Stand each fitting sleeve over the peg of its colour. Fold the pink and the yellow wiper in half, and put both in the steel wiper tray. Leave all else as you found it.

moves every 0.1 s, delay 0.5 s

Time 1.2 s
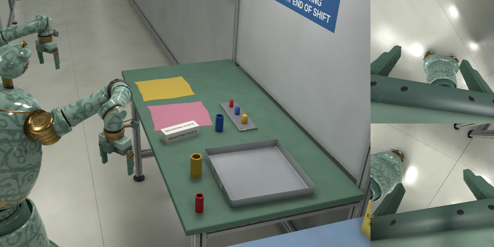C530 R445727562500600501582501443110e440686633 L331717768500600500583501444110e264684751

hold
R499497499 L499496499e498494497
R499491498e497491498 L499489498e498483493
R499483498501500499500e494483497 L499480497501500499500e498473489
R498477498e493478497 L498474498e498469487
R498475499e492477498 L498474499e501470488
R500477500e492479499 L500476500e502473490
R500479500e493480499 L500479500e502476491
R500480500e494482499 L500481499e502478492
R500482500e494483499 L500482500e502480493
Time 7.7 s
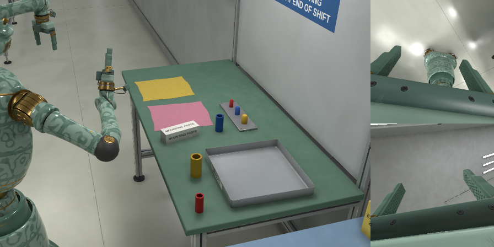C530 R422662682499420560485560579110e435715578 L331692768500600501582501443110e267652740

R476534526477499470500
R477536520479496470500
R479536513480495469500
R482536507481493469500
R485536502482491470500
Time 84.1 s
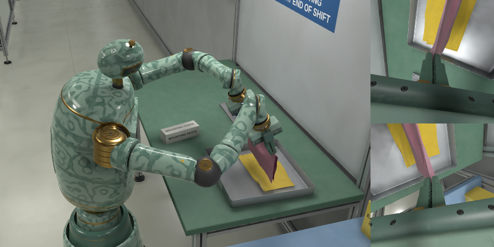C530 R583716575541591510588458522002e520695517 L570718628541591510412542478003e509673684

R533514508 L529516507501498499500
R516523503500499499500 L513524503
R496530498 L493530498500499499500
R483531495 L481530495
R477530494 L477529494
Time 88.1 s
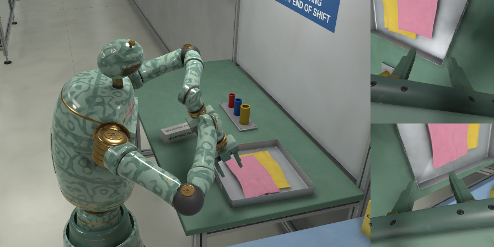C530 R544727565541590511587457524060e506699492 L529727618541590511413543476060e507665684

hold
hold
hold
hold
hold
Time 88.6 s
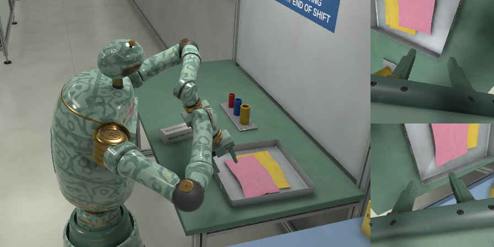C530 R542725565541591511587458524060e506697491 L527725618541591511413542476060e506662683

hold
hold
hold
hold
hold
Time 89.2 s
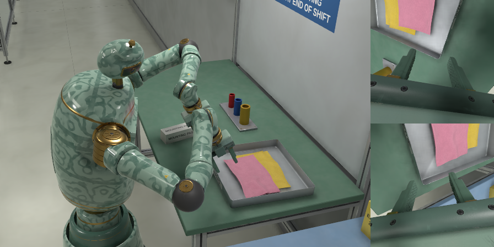C530 R542725565541591511587458524060e506697491 L527725618541591511413542476060e506662683

done
